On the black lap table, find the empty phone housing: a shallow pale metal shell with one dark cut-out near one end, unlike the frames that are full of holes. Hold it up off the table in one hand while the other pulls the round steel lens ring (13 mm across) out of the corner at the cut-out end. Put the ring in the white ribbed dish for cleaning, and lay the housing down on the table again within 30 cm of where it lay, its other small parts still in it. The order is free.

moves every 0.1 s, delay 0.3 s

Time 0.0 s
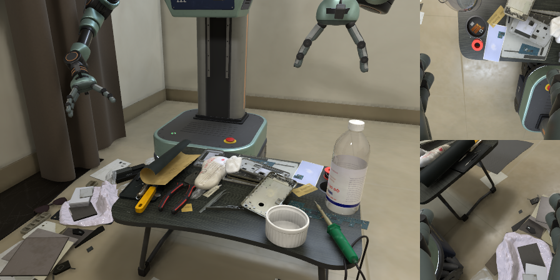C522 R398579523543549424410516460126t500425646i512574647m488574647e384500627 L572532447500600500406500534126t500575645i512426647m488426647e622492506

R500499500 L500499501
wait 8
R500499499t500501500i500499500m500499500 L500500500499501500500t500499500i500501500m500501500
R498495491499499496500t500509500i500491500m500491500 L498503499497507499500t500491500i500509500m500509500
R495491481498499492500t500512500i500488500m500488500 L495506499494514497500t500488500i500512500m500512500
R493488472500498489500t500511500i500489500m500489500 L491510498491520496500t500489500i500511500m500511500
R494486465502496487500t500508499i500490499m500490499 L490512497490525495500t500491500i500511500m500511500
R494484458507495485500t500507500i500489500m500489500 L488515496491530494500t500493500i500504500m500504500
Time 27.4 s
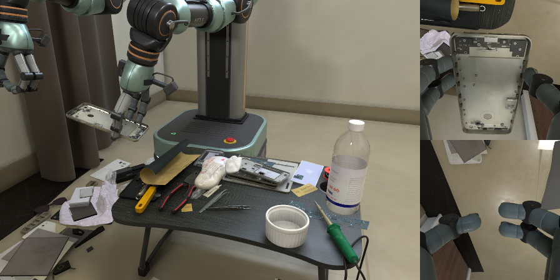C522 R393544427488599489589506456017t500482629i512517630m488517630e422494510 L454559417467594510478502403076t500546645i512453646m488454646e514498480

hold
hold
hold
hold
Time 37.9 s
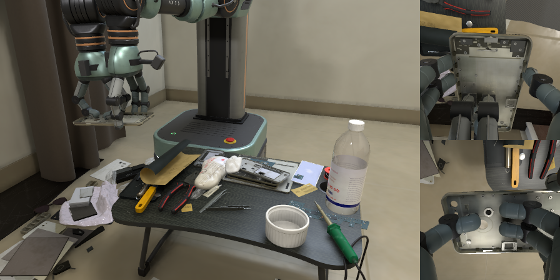C522 R440559426505600495597494477018t500482629i512517631m488517630e442497508 L457555419498600497475497403076t500546645i512453646m488454647e506494484

hold
hold
R500498501
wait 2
R500499502
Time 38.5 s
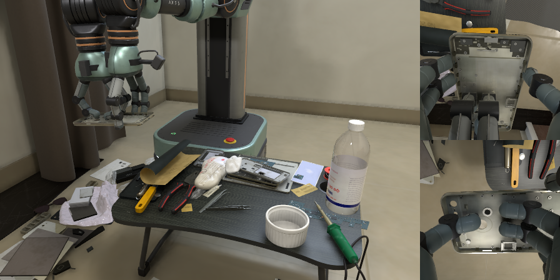C522 R440559426505600495597494477018t500482629i512517631m488517630e442497508 L457555419498600497475497403076t500546645i512453646m488454647e506494484

hold
hold
R500499502
hold
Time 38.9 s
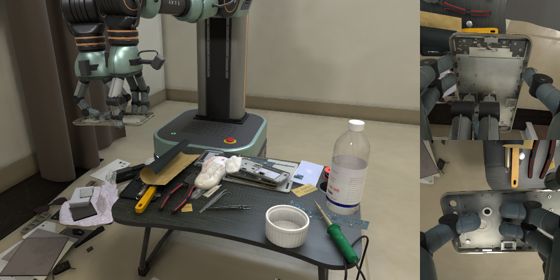C522 R440559426505600495597494477018t500482629i512517631m488517630e442497508 L457555419498600497475497403076t500546645i512453646m488454647e506494484

hold
hold
R500499502
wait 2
R500498502
Ri500499499
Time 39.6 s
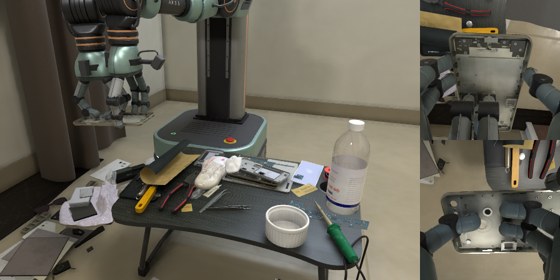C522 R440559426505600495597494477018t500482629i512517631m488517630e442497508 L457555419498600497475497403076t500546645i512453646m488454647e506494484

hold
hold
Rt500505500i500495500m500496500
hold
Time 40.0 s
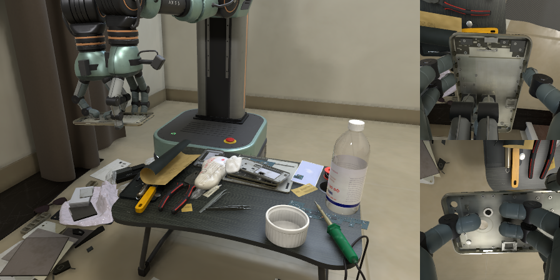C522 R440558426505600495597494477018t500482629i512517630m488517630e442497508 L457555419498600497475497403076t500546645i512453646m488454646e506494484

Rm500496500
Rt500504500i500495500m500496500
Ri500495500m500496500
Rt500503500m500496500
Rt500503500i500495500m500496500
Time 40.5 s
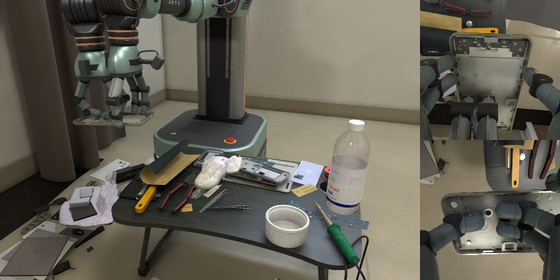C522 R440559426505600495597494477009t500487629i512512630m488513630e442497508 L457555419498600497475497403076t500546645i512453646m488454647e506494484

Rt500499500i500501500m500496501
Ri500500499m500496500
Rt500502499i500498499m500500499
Rt500503499i500497499m500501499
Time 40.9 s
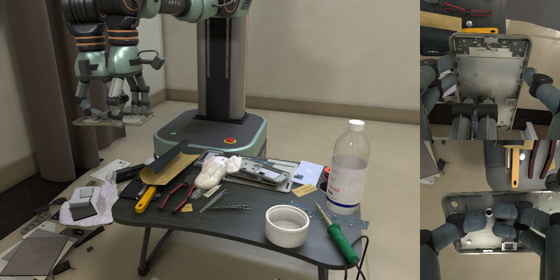C522 R440558426505600495597494477003t500488630i512510632m488508630e442497508 L457555419498600497475497403076t500546645i512453646m488454647e506494484

hold
hold
hold
hold
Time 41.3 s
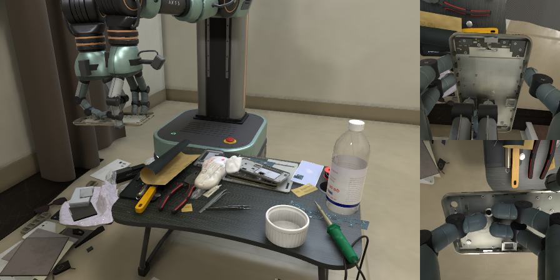C522 R440558426505600495597494477003t500488630i512510631m488507630e442497508 L457555419498600497475497403076t500546645i512453646m488454647e506494484

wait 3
R500497502
R500495502
R500493502
R500492501
R500490501
R500489502
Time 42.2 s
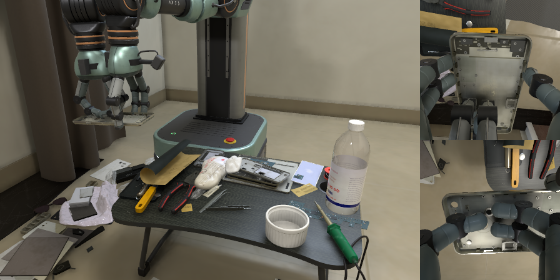C522 R440558426505600495597494477003t500489630i512510631m488508630e443498509 L457555419498600497475497403076t500546645i512453646m488454646e506494484

R500489502
R500490502
hold
R500497502
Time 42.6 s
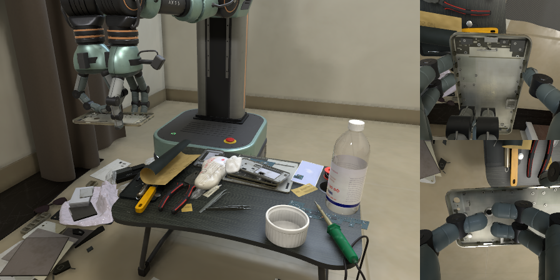C522 R440554426505600495597494477003t500489630i512510631m488508630e443498509 L457555419498600497475497403076t500546645i512453646m488454646e506494484

hold
hold
R487497501500502501500
R474495500500503502500
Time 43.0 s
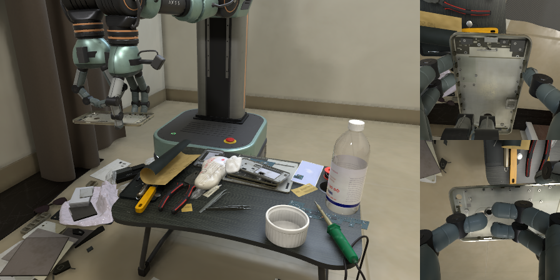C522 R440552426505600495597494477003t500489630i512510631m488508630e443498509 L457555419498600497475497403076t500546645i512453646m488454646e506494484

R466494501499505503500
R466494502499505503500 L503499502500499500500
R465494502499505503500 L513504502502494500500
R465493502499505503500 L526511503503489501500
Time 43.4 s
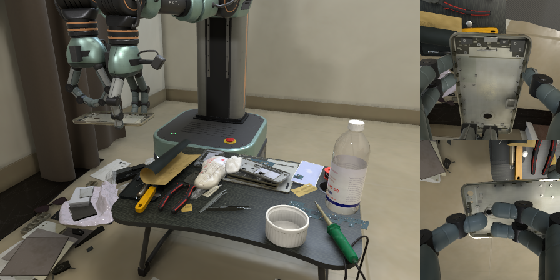C522 R431551426502600495596496473003t500489630i512510631m488508630e439497508 L456555419498600497475497403076t500546645i512453646m488454646e506494484

R466493503499504503500 L540517502504484502500
R468491503499502503500 L548521503503480502500
R475487503500494503500 L555523502502476502500
R486483502501485502500 L556523504500476502500
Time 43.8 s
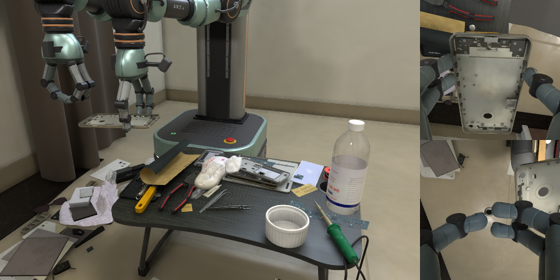C522 R418549427498600494594499467003t500489630i512510631m488508630e432497509 L463558419497600500485500401076t500546645i512453646m488454646e510505486

R494481501502479502500 L559523504499476501500
R500481500502476502500 L559522505498476500500
R503483500502476501500 L557520506498477500500
R503481500502475501500 L559521508498477500500
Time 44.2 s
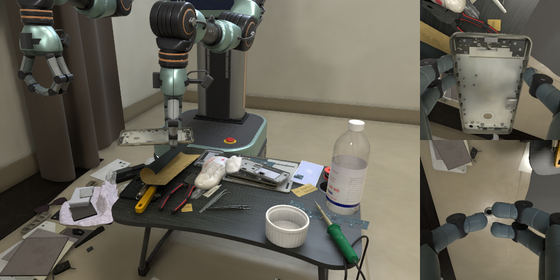C522 R409543427496600494599503484003t500489630i512510631m488508630e429493508 L489569420494600500523501403076t500546645i512453646m488454646e525523492

R503482501502476500500 L557519510500478499500
R503482502502476500500 L557519511502479499500
R502482502501476500500 L557519513506481498500
R503481501501475501500 L556520514509482498500
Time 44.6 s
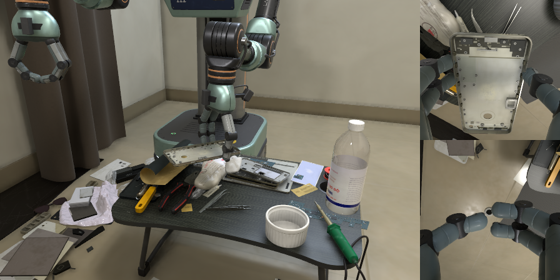C522 R410536427496600495598504519003t500489630i512510631m488508630e429488507 L513578423495600496553499415076t500546645i512453646m488454646e542534499

R503482502502475501500 L550519515512484498500
R502482502502475500500 L544520516512487498500
R502482503502476500500 L529525513509491498500
R502482503501477500500 L513531510504496499500
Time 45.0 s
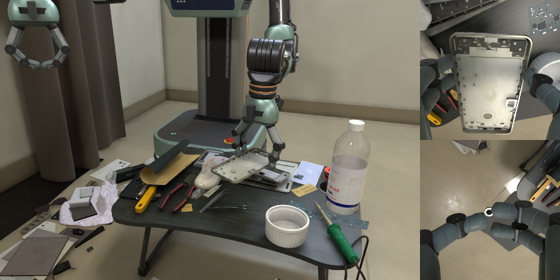C522 R411529427497600497585504552003t500489630i512510631m488508630e429484506 L536586428498600506573506432076t500546645i512453646m488454646e559536501

R503483503501477500500 L503531507
R502484503501478500500 L500527506500500500500
R502486502501482500500 L499520503
R501489502501487500500 L499514502
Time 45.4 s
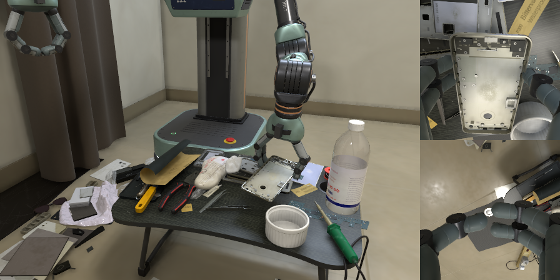C522 R412522427498600498563503578003t500489630i512510631m488508630e429480505 L544598433498599515579510439076t500546645i512453646m488454646e563536502

R501493502500492500500 L500507501
hold
hold
hold
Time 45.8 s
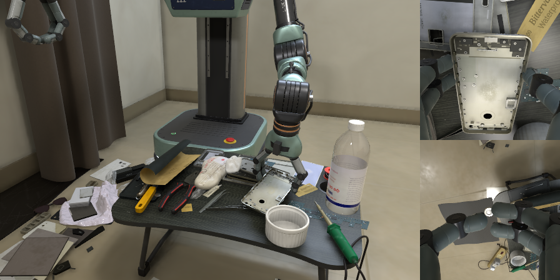C522 R413517427498600499547502588003t500489630i512510631m488508630e429477504 L544605434498599515579511439076t500546645i512453646m488454646e562537502

hold
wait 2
L499499499
hold
L499498500
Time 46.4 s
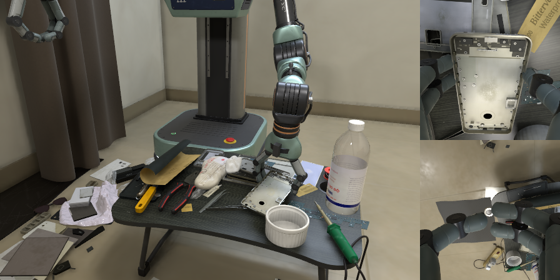C522 R413517428498600499546502589003t500489630i512510631m488508630e429478505 L544605434498599515579510439076t500546645i512453646m488454646e562537502

hold
hold
Lt500491500i500507500m500507500
Lt500501500i500500501m500500501
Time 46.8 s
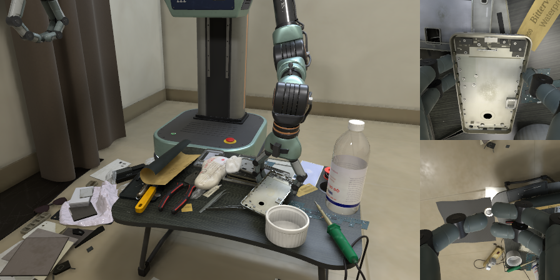C522 R413517428498600498546502589003t500489630i512510631m488508630e429478505 L543605433498599515579510439076t500546645i512453646m488454646e562537502

Lt500502500i500498500m500498500
Lt500502500i500497500m500497500
Lt500503500i500496500m500496500
Lt500508500i500493500m500493500
hold
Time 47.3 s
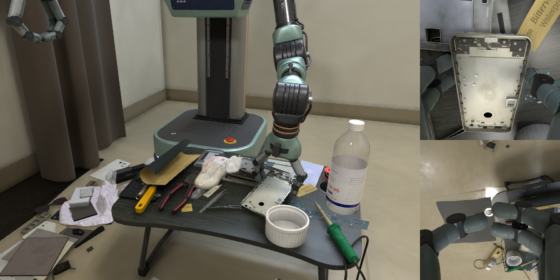C522 R413517428498600498546502589003t500489630i512510631m488508630e429478505 L543605433498599515579510439080t500548645i512452647m488452647e562537502

hold
hold
hold
hold
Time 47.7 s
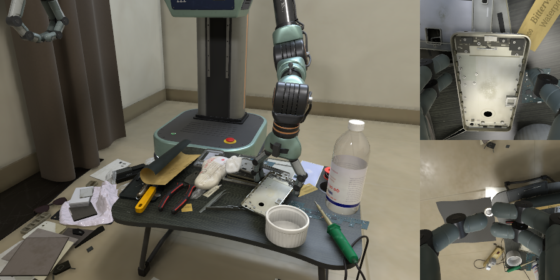C522 R413517428498600498546502589003t500489630i512510631m488508630e429478505 L543605433498599515579510439093t500555646i512445647m488446647e562537502

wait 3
L500486499t500508500i500492500m500492500
L500471496500499500500t500511500i500489500m500489500
L500458493500496500500
L498457492499492501500
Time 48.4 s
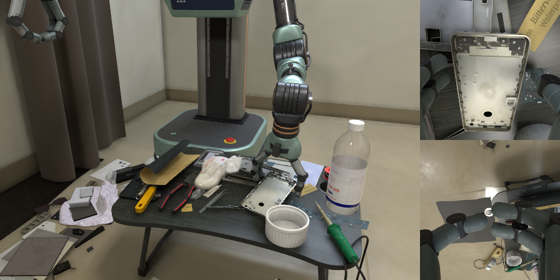C522 R413517428498600499546502589003t500489630i512510631m488508630e429478505 L543604433498599515579510439097t500558646i512443647m488444647e562537502

L493469491498481502500
L490486492497471503500
L489496491496467504500
L489498490495466504500
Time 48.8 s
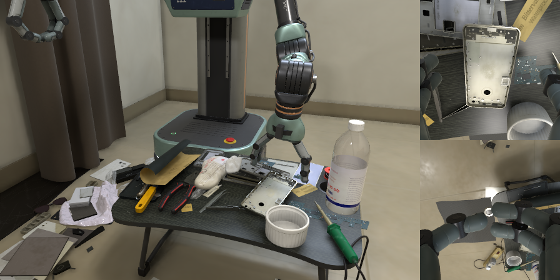C522 R413517428498600498546502589003t500489630i512510631m488508630e429478505 L542588430495599512586510451116t500567646i512434647m488434647e564535500

L491499489495465503500
L493499489494465503500
L495498488492465503500
L497498488491466503500
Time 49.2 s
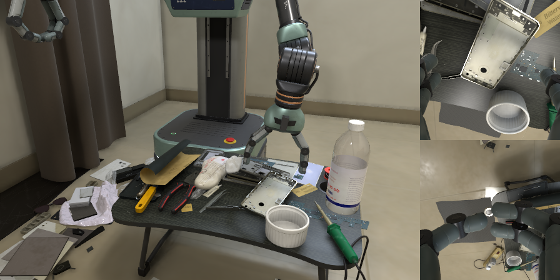C522 R413517428498600499546502589003t500489630i512510631m488508630e429478505 L538588425487599502599513496116t500568645i512434647m488434647e566536501

L499498488491467503500
L501497487489467503500
L503496486487467504500
L505494487487468505500
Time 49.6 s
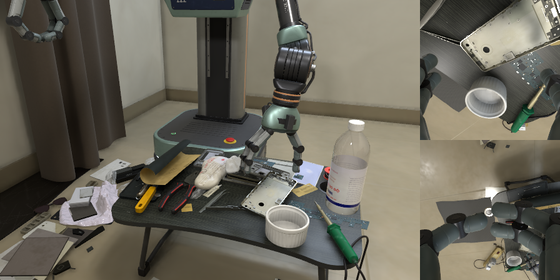C522 R413517428498600498546502589003t500489630i512510631m488508630e429478505 L536587420486598485591519536116t500568645i512434647m488434647e566538505

L506493487486469507500
L507493488485469509500
L507492490485470511500
L506492491486471513500
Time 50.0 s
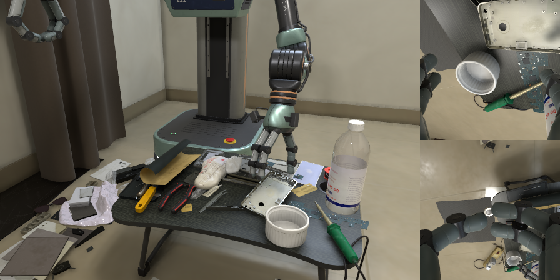C522 R413517428498600499546502589003t500489630i512510631m488508630e429478505 L538585413492592461560536572116t500568645i512434647m488434647e567541511

L505493493487472516500
L504494494488473519500
L504496495490475521500
L503498497491475524500
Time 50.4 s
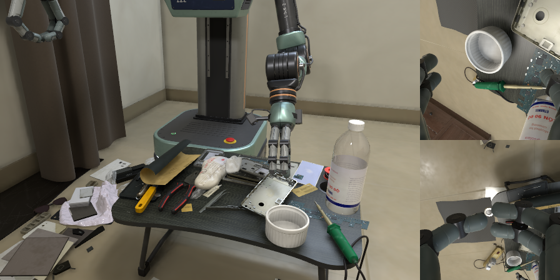C522 R413517428498600498546502589003t500489630i512510631m488508630e429478505 L541583409497582443523556580116t500568645i512434647m488434647e569543518

L502499498493477525500
L501501499495477527500
L501503499498479527500
L501504499499479528500
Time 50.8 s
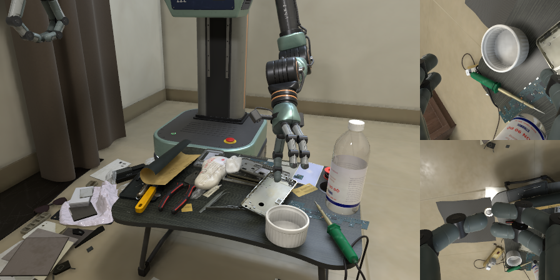C522 R413517428498600499546502589003t500489630i512510631m488508630e429478505 L542581407495572431475566571116t500568645i512434647m488434647e572543522

L501504499500479528500
L501505500501481527500
L502505501502483526500
L502504501502484524500
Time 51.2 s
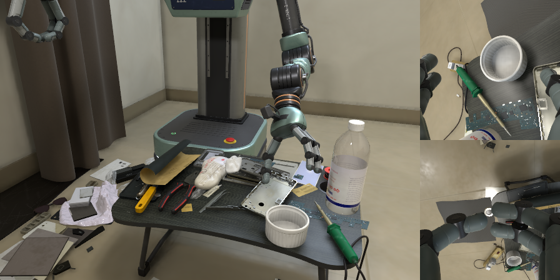C522 R413517428498600498546502589003t500489630i512510631m488508630e429478505 L542583406490568427432549555116t500568645i512434647m488434647e575543524

L502503500502486520500
L502503500502488517500
L501502500502492513500
L501501501502494510500
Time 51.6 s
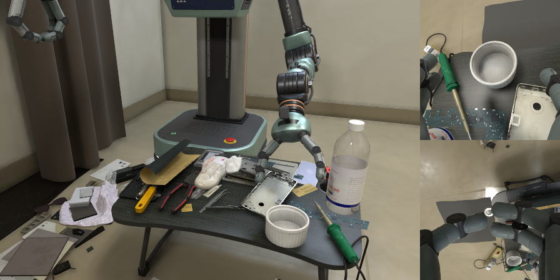C522 R413517428498600498546502589003t500489630i512510631m488508630e429478505 L543585406484565426408518536116t500568645i512434647m488434647e577542524

L501500501501496505500
L500500501500498502500
hold
hold
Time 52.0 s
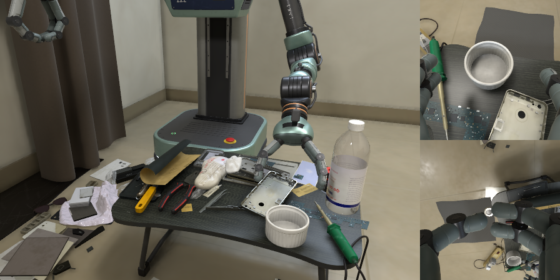C522 R413517428498600498546502589003t500489630i512510631m488508630e429478505 L543586406481564426403501525116t500568645i512434647m488434647e579542525

L499510495
L498521490
L496528485
L496529484
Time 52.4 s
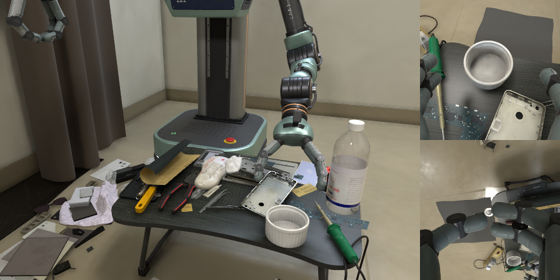C522 R413517428498600498546502589003t500489630i512510631m488508630e429478505 L543588405481564426403500524116t500568645i512434647m488434647e578542524

L496526484
L496521486
L497516488
L498512490
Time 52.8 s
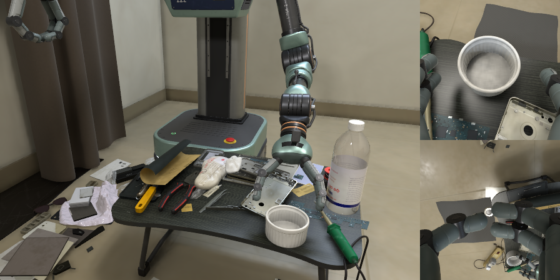C522 R413517428498600498546502589003t500489630i512510631m488508630e429478505 L542599399481564426403500524116t500568645i512434647m488434647e570542517

L499506494
hold
hold
hold
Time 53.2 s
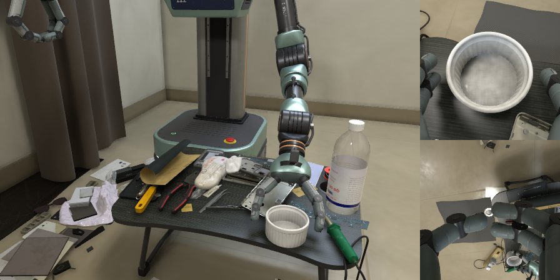C522 R413517428498600498546502589003t500489630i512510631m488508630e429478505 L541606394481564426403500524116t500568645i512434647m488434647e565541511

Lt500495500i500504500m500503500
Lt500487500i500512500m500511500
hold
Lt500491500i500511500m500511500
Lt500495500i500511500m500511500
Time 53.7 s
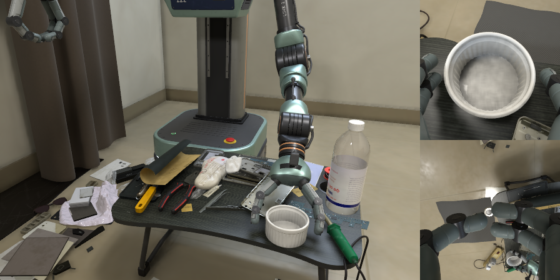C522 R413517428498600499546502589003t500489630i512510631m488508630e429478505 L541606394481564426403500524102t500560646i512441647m488440647e565541511

Lt500496500i500512500m500511500
Lt500495500i500511500m500511500
Lt500493500i500498500m500504500
Lt500500501i500501500m500501500
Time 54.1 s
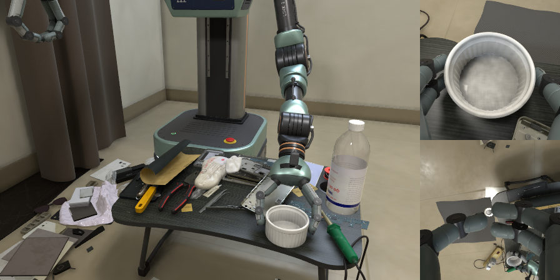C522 R413517428498600498546502589003t500489630i512510631m488508630e429478505 L541606394481564426403500524084t500553646i512452647m488452647e565541511

Lt500493501i500507500m500505500
Lt500487500i500514499m500512499
Lt500485500i500514499m500513499
Lt500482499i500517499m500516499
Lt500481499
hold
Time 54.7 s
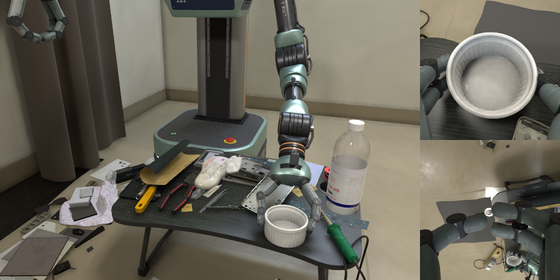C522 R413517428498600498546502589003t500489630i512510631m488508630e429478505 L541606394481564426403500524081t500551646i512454647m488454647e565541511

Lt500482499
hold
L499496501t500480499i500518499m500517499
L500485501t500479498i500519498m500518498
L499471500
L498457500500501500500
L494452501500503500500
L480454503499509500500
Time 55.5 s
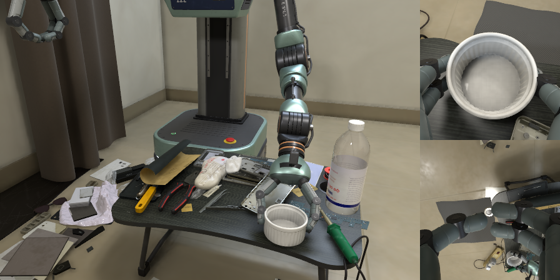C522 R413517428498600499546502589003t500489630i512510631m488508630e429478505 L540601394481564426403500524080t500551645i512454647m488454647e567541512

L465464505500515500500
L453472506500519500500
L449474507500521500500
R499499502 L449477510500521500500
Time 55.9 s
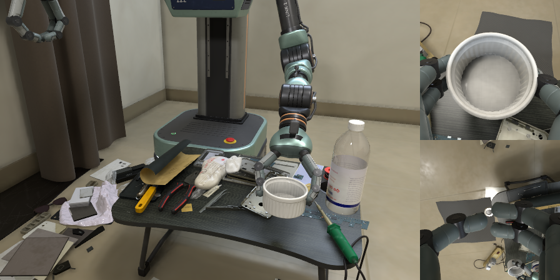C522 R413517428498600499546502589003t500489630i512510631m488508630e429478505 L533584395473564428406500535080t500551645i512454647m488454647e570541514

L448476511500522501500
L449476511500522501500
L450476511500522500500
L450476511500522500500
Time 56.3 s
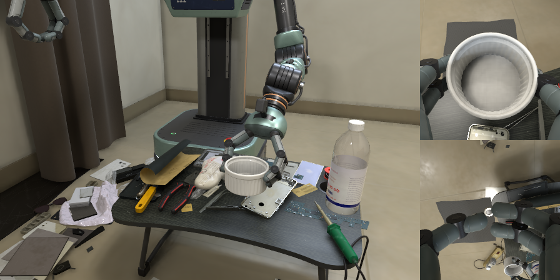C522 R413517428498600498546502589003t500489630i512510631m488508630e429478505 L513576398456565438419500558080t500551645i512454647m488454647e562541510

L450475512500523500500
L450474512500524500500
L450474512500524500500
L451474512500523500500
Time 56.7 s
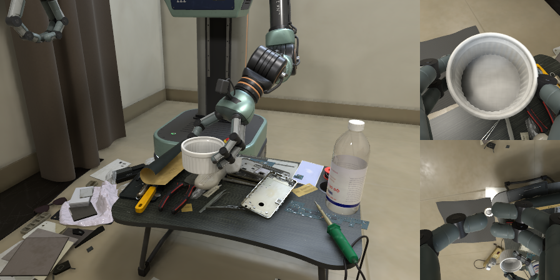C522 R413517428498600499546502589003t500489630i512510631m488508630e429478505 L489565404437565457445500583080t500551645i512454647m488454647e551538504

L450473512500523501500
L451473513500523501500
L451472513500524500500
L453472514500523500500
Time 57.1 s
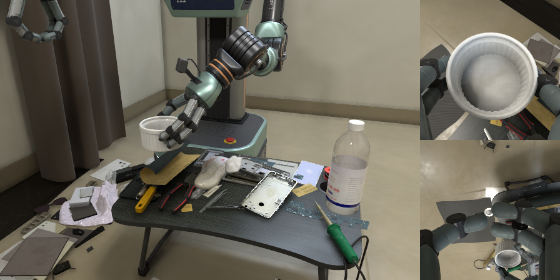C522 R413517428498600498546502589003t500489630i512510631m488508630e429478505 L468555410426564481475500597080t500551645i512454647m488454647e538530495

L456473515500522500500
L460475516501520500500
L466478516501517499500
L472481516500514499500
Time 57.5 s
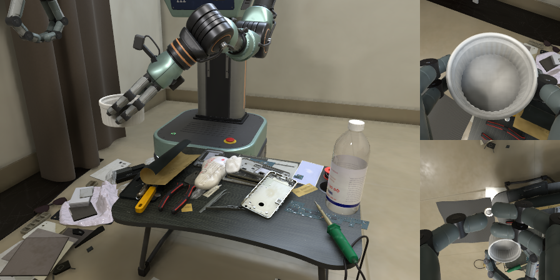C522 R413517428498600498546502589003t500489630i512510631m488508630e429478505 L451546415423564503505500600080t500551645i512454647m488454647e525515485

L477484515500512499500
L483487514500510499500
L488490511500507499500
L493493508500504500500
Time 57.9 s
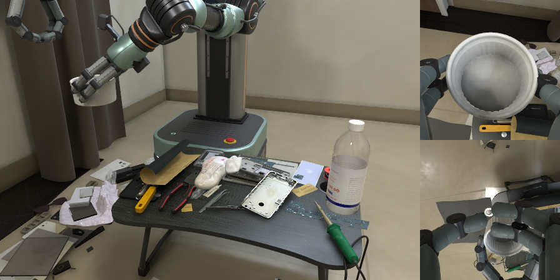C522 R413517428498600498546502589003t500489630i512510631m488508630e429478505 L437538422427565522528499596080t500551645i512454647m488454647e516500479

hold
hold
hold
hold
